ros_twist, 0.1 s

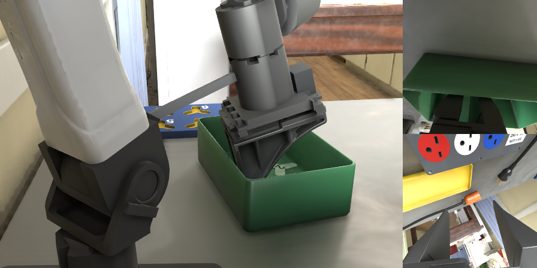R 322 -349 114, 50 43 -75, -30 90 31, 75. L 214 167 17, 4 -26 -97, 99 17 0, 11. Camera -246 215 267, 93 0 -38, 0 -100 -1

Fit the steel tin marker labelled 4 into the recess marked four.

right_twist: {linear: {x: 0.000, y: 0.000, z: 0.000}, angular: {x: 0.00, y: 0.00, z: 0.00}}
right_gripper: {position: 0.075}
left_twist: {linear: {x: -0.010, y: 0.007, z: 0.010}, angular: {x: 0.04, y: 0.07, z: 0.16}}
left_gripper: {position: 0.001}
